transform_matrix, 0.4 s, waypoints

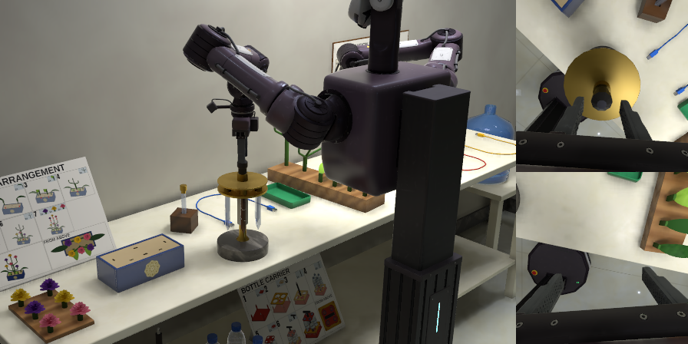R 419 -275 273, 0 0 -100, 34 -94 0, 110. L 480 87 304, -1 0 -100, 71 -71 -1, 50. Base. Camera -1034 1297 967, 72 -60 -35, -64 -77 0
right matrix: 0.940 0.342 -0.002 0.419 0.342 -0.940 0.001 -0.275 -0.001 -0.002 -1.000 0.273; gripper: 0.110
left matrix: 0.706 0.708 -0.008 0.480 0.708 -0.706 0.003 0.087 -0.003 -0.008 -1.000 0.304; gripper: 0.050
base: 0.000 0.000 0.000

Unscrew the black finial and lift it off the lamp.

right matrix: 0.939 0.345 -0.001 0.419 0.345 -0.939 -0.001 -0.275 -0.001 0.001 -1.000 0.273
left matrix: 0.788 0.615 -0.007 0.479 0.615 -0.788 0.002 0.088 -0.004 -0.006 -1.000 0.273
